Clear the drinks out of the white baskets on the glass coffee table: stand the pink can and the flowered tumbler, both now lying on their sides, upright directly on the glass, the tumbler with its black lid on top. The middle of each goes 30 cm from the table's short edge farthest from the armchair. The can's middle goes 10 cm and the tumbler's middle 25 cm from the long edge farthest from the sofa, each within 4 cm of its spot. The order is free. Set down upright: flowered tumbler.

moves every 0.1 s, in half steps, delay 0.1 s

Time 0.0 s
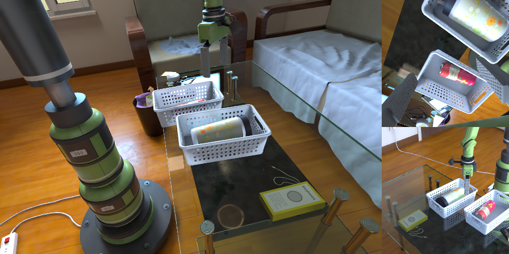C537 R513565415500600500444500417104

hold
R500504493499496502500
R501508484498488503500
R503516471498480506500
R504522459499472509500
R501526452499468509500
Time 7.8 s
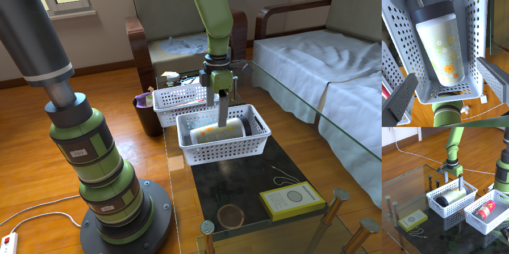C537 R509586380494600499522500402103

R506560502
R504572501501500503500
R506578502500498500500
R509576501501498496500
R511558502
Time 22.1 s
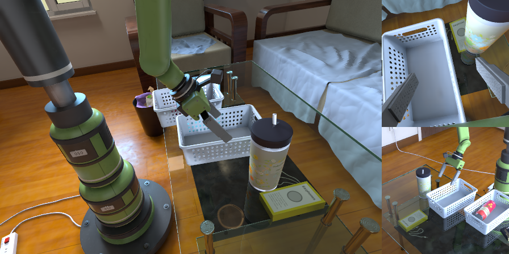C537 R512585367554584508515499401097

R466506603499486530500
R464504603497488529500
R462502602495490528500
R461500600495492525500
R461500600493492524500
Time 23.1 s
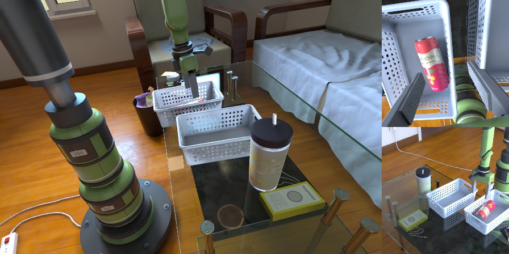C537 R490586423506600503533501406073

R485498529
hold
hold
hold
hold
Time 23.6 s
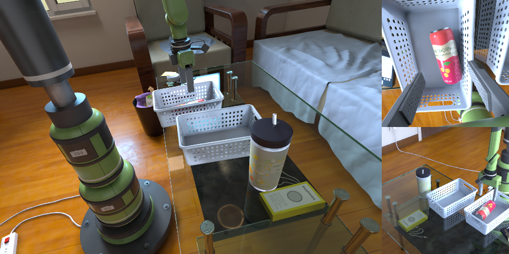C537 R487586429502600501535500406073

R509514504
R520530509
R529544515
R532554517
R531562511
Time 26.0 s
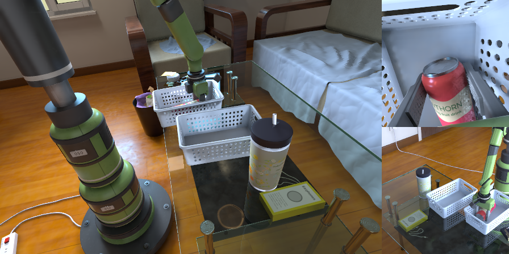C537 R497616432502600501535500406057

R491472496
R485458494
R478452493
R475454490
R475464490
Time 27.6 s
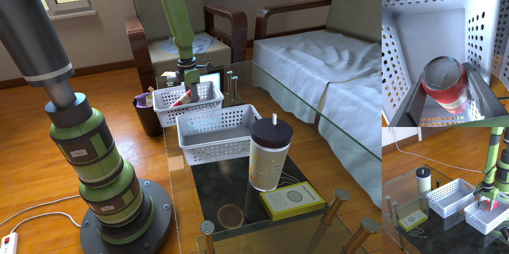C537 R490603430502600501535500406057

R504450505
R509424504501502498500
R514406497502504497500
R515396486504504493500
R520404463505504489500
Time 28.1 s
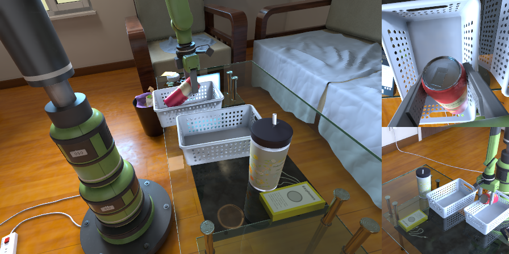C537 R492587430504600502534501406057

R526418440506504485500
R531440419507502483500
R532462403508502481500
R530478395507502478500
R529486394507502476500
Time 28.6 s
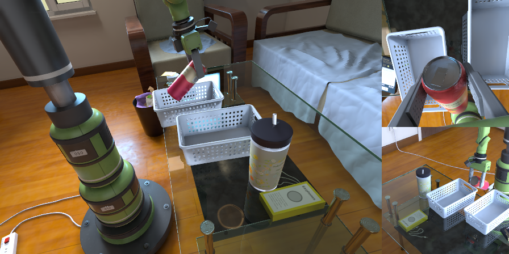C537 R499568413520598509531502405057

R523490395507502476500
R521490394506502477500
R521488391505502475500
R519486390506502473500
R514486391506502473500
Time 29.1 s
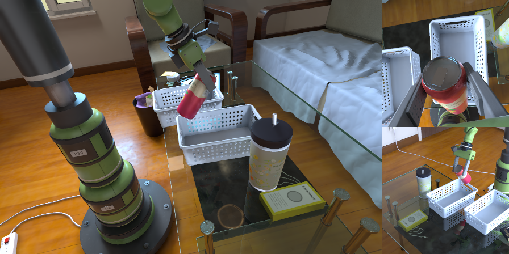C537 R507564381545588516530502405057

R513488392506504470500
R508498392507504468500
R501512395508504467500
R495532405508504467500
R490550416508504467500
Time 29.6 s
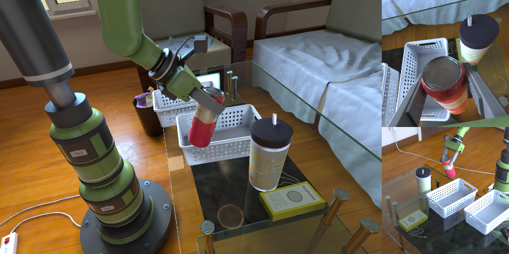C537 R509564354567571520528500404057

R481566432509506470500
R478574451506506473500
R483566472505504482500
R489550488503502492500
R495526497
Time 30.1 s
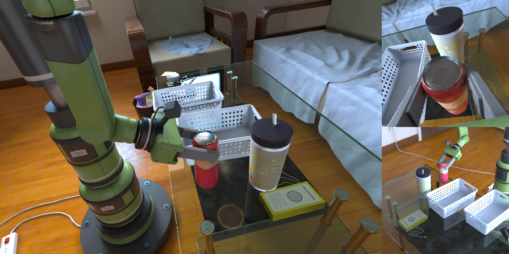C537 R505582338585549521524500403057

R498508499500500500500
hold
hold
R500510500
R500522500
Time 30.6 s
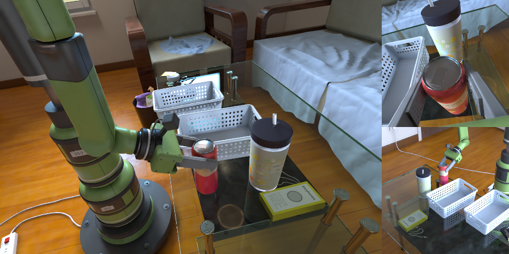C537 R504585337585549521524500403057

R500524500
R500518500
R500512500
R500508500
hold
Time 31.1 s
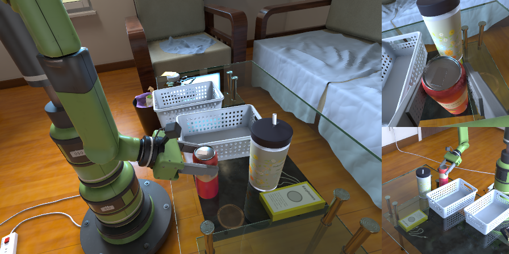C537 R504590337585549521524500403057

hold
R499504502500500500527
hold
hold
R500502500
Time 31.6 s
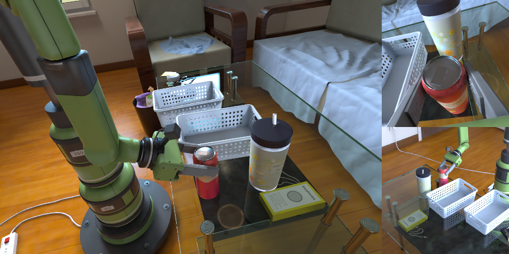C537 R504590338585548522525500403070

hold
hold
R496498499
R485490497
R471478493499500502500
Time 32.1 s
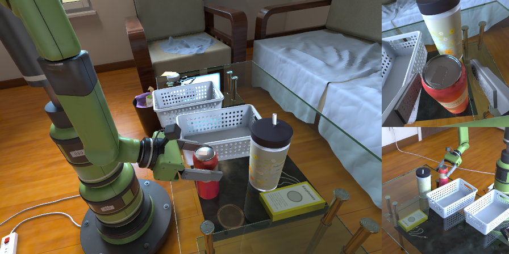C537 R504590338585548522525500403084

R454464486
R446452480
R446442483
R449436487501500498500
R458448494
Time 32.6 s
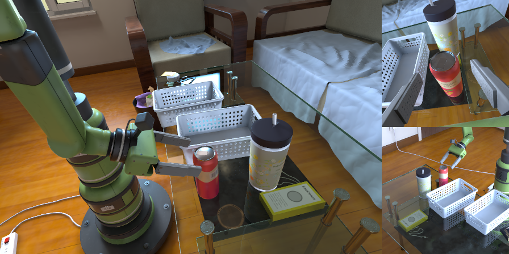C537 R492580334585549521524500403084

R471464497
R486480500
hold
hold
R500500500
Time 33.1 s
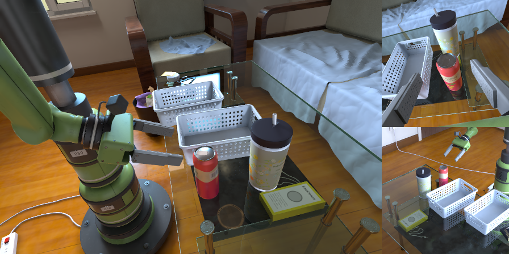C537 R485571333585548521524500403084

hold
hold
hold
hold
hold
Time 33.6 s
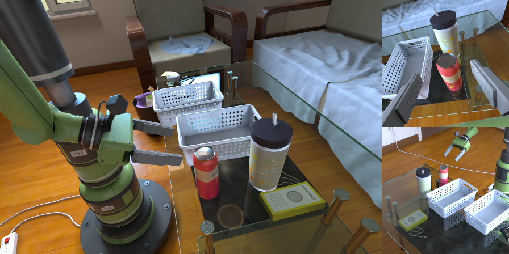C537 R485571333585548521524500403084

hold
hold
hold
hold
hold
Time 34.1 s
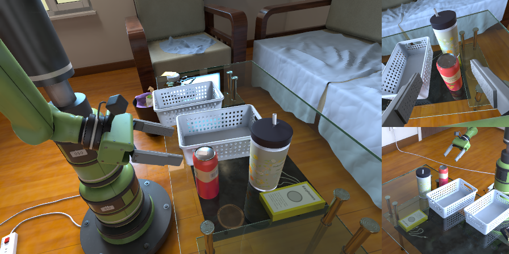C537 R485571333585548521524500403084

done
